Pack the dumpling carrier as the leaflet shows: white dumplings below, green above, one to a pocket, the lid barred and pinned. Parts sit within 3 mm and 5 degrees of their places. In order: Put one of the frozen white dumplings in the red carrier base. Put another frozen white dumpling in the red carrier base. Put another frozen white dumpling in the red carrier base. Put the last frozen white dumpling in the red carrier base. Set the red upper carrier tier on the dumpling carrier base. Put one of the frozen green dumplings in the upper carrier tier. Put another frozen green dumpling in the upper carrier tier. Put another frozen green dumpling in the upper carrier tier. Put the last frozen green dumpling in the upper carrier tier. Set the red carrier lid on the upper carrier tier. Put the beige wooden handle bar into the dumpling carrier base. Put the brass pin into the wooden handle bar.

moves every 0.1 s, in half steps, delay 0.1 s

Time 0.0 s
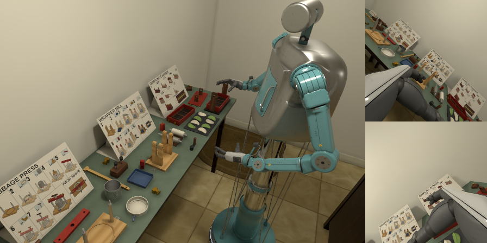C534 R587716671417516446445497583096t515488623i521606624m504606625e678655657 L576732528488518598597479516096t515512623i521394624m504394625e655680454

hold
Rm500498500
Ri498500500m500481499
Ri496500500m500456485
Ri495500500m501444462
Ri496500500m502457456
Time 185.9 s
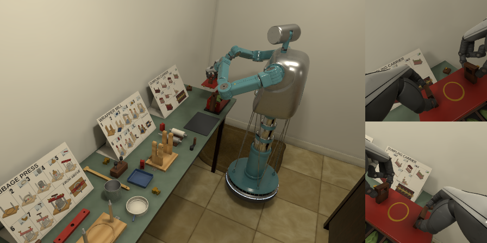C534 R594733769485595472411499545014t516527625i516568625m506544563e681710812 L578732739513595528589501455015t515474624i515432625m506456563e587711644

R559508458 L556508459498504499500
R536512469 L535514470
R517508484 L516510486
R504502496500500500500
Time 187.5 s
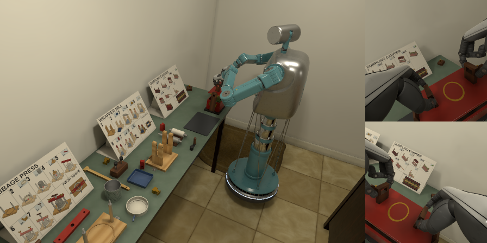C534 R605746761485595473412500547014t516527625i516568625m506544563e687716811 L588745731514595528589501454015t515474624i515432625m506456563e591719636

R502548501 L502546501
R500538500 L500536500e508508493
R500528500 L501528498
R500520500 L498520499
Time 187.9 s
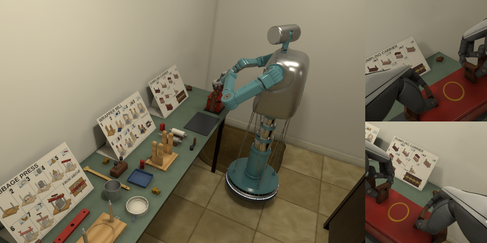C534 R605755761485595473412500547014t516527625i516568625m506544563e690720810 L588755731514595528588501453015t515474624i515432625m506456563e594723634

R500514500 L500516500
R500512500 L500512500
R500508500 L500508500
hold
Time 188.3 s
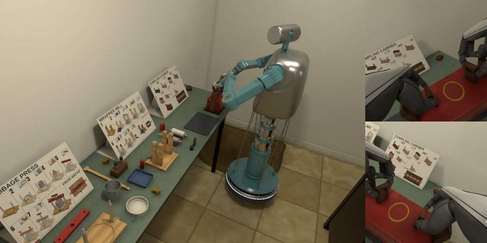C534 R605759761485595473412499547014t516527625i516568625m506544563e691721809 L588759731514595528589501454015t515473624i515432625m506456563e595724634

hold
R500500500500500500500 L500500500500500500500
hold
hold
hold
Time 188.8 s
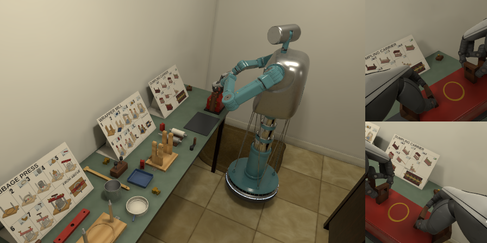C534 R605759761485595473412499547016t516526625i515569625m506545563e691721809 L588759731514595528589501454016t515474624i515431625m506455563e595724634

R500500500 L500500500
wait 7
Rt501513497i501488497m500501500 Lt501488497i502512497m500499500
Rt500505499i500495499 Lt500495499i500505499m500499500
Rt500499500i500501500m500499500 Lt500501500i500499500m500501500
Rt500499500m500499500 Lt500501500i500499500m500501500
Rt500498500i500502500 Lt500502500i500498500
Rt500498500i500502500 Lt500502500i500498500
Rt500494500i500505500m500500501 Lt500506500i500495500m500500501
Rt500493500i500505500m500500506 Lm500501506
Rt500495500i500503500
Rm500500506 Lm500500506
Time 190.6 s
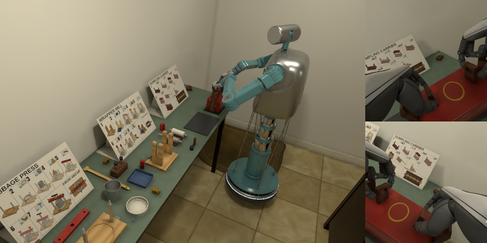C534 R605759761485595473412499547025t516519625i515575626m506543566e691721809 L588759731514595528589501454024t515480624i515426625m506457566e595724633

R500498500m500500506 L500498500m500500506
R500488500501500498500m500500505 L500490500
R500474500t500504500i500497500m500500504 L500476500498500499500
R501456503t500506500i500495500 L499456497m500499502
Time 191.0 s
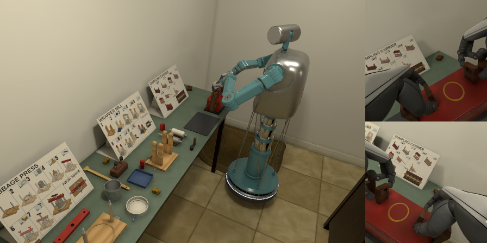C534 R605757761486595473412500547026t516518625i515575626m506543573e690720809 L588757731514595528589501454025t515481624i515425625m506457573e594723634

R502442510i500494500 L496440496
R507440535t500502500i500497500 L485434477
R510448561t500505499i500495499m500500499 L471440454
R515466568t500502500i500498500m500501500 L460452433501498498500e487458431
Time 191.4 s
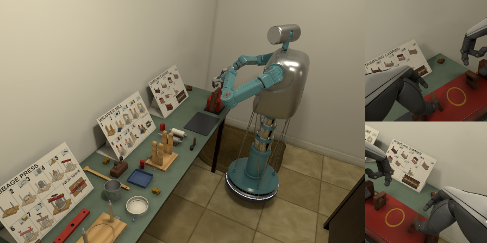C534 R606746766486595473412500547018t516523625i515570626m506543574e692714814 L586745728514595527589500454026t515481624i515425625m506456574e591718631

R517482560t500504499i500496499 L453462420503494499500
R512494535t500507498i501492498m500500498 L448472411505486498500
R504498513t499500500i499500500m500500501 L449478410509476496500
Ri499502501m500500501 L450482408512470495500
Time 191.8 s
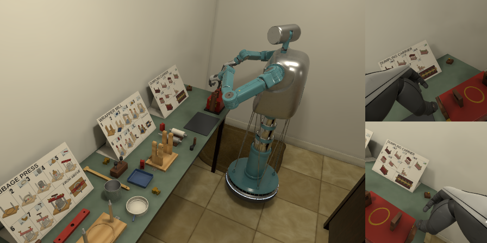C534 R608742776486595473412500547012t516528624i516566625m506544574e698710817 L577738713513594530591501458026t515481624i515425625m506456574e591712617

L451484406512466495500
L451486406513464497500
Rt500499500 L453486405513464497500e543448419
L453488405512466499500e544434421
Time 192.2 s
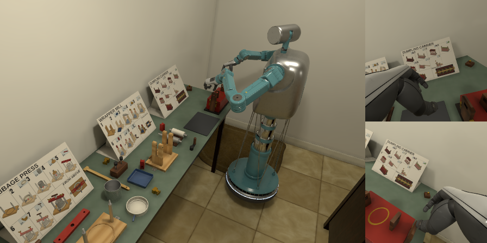C534 R608742777486595473412500547014t515526624i515568626m506544574e698710817 L566734694508591541598500481026t515481624i515425625m506456574e599704598

L455488406512468499500e546430429
L459488408509476500500
R500500500 L462486414504486500500
L470488431
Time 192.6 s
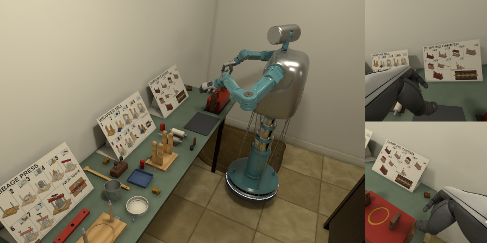C534 R608742777486595473412500547015t515526624i515568626m506544574e698710817 L557731674498587549600500503026t515481624i515425625m506456574e608690582

L478492451500498500500
L488496474
L496500489
hold
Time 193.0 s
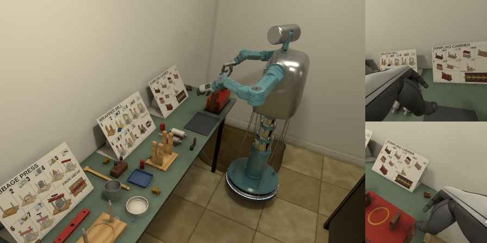C534 R608742777486595473412500547015t515526624i515568626m506544574e698710817 L552729663497587550600500506026t515481624i515425625m506456574e614680577

hold
hold
B501502500
B502505501
B503509503
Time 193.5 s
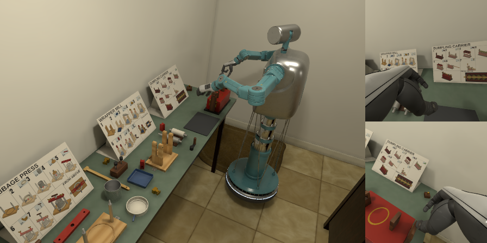C534 R608742777486595473412500547015t515526624i515568626m506544574e698710817 L552729663497587550600500506026t515481624i515425625m506456574e614680577

L498500499 B505513504
B507518505
B509521505
B510525506
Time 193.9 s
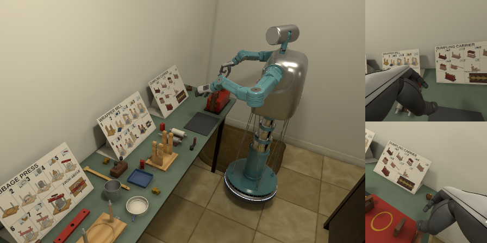C534 R602742771486595473411500546015t515526624i515568626m506544574e690710811 L547729656496587550600500507026t515481624i515425625m506456574e610680570

B511529508
B512532509
B513535509
B515539510
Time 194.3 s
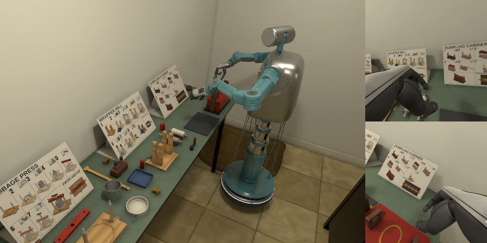C534 R591742761487595473410500544015t515526624i515568626m506544574e680710804 L539729645495587550600500509026t515481624i515425625m506456574e604680561

B516543511
B517546512
B519548513
B520551514
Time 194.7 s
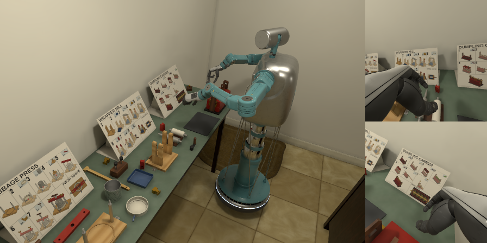C534 R572742741488595472408500540015t515526624i515568626m506544574e656710786 L524729624493587549599500513026t515481624i515425625m506456574e591680540

B520554514
B521556515
B522558516
B523561516
